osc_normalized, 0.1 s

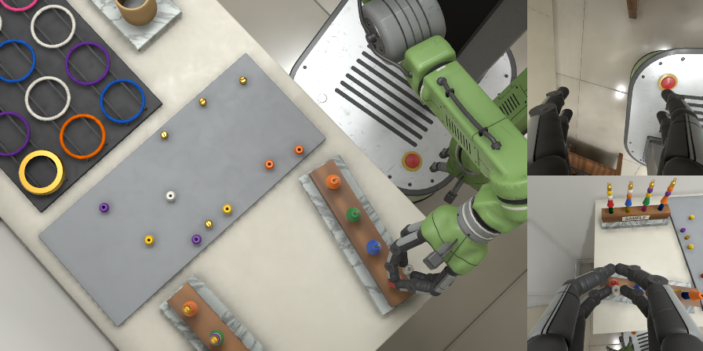R 446 181 933, 62 -15 -77, -23 -97 0, 0, tips 18 -6 146, 18 7 146, -18 14 146, -18 -13 147. L 140 240 393, -2 20 -98, 0 -98 -20, 126, tips 18 74 147, 18 -74 147, -18 -74 147, -18 74 147. Base. Camera 589 38 2146, -11 -9 -99, -59 81 0

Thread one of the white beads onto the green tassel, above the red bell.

[0.003, 0.004, -0.001, -0.005, 0.002, 0.005, 1.00, 0.000, 0.000, 0.000, 0.000, 0.000, 0.000, 0.000, 0.000, 0.000, 0.000, 0.000, 0.000, 0.000, 0.000, 0.000, 0.000, 0.000, 0.000, -1.00, 0.000, 0.000, 0.000, 0.000, 0.000, 0.000, 0.000, 0.000, 0.000, 0.000, 0.000, 0.000, 0.000, 0.000, 0.000]
